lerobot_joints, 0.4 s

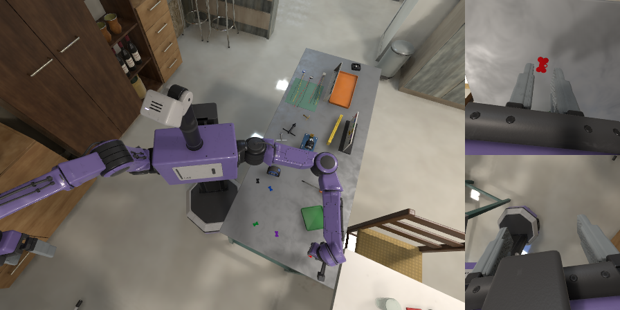R joints 159 -13 -64 81 79 -121 -19, 412 -458 458, 20 8 -98, 9 -99 -7, 94. L joints 96 77 74 89 63 96 -54, 493 480 48, 0 0 -100, -61 -80 0, 26. Torso joints 746. Base. Camera 487 115 1119, -45 4 -89, 10 100 -1
{"right_j1.pos": 158.7, "right_j2.pos": -12.8, "right_j3.pos": -64.4, "right_j4.pos": 80.6, "right_j5.pos": 79.1, "right_j6.pos": -121.4, "right_j7.pos": -18.6, "right_grip.pos": 100, "left_j1.pos": 96.2, "left_j2.pos": 76.7, "left_j3.pos": 74.0, "left_j4.pos": 89.3, "left_j5.pos": 62.7, "left_j6.pos": 95.9, "left_j7.pos": -54.0, "left_grip.pos": 28, "t1.pos": 746.5, "forward.pos": 0.0, "left.pos": 0.0, "turn_left.pos": 0.0}

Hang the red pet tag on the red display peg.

{"right_j1.pos": 158.7, "right_j2.pos": -12.8, "right_j3.pos": -64.4, "right_j4.pos": 80.6, "right_j5.pos": 79.1, "right_j6.pos": -121.4, "right_j7.pos": -18.6, "right_grip.pos": 100, "left_j1.pos": 93.2, "left_j2.pos": 75.6, "left_j3.pos": 73.0, "left_j4.pos": 88.0, "left_j5.pos": 64.5, "left_j6.pos": 90.9, "left_j7.pos": -52.0, "left_grip.pos": 28, "t1.pos": 746.5, "forward.pos": 0.0, "left.pos": 0.0, "turn_left.pos": 0.0}
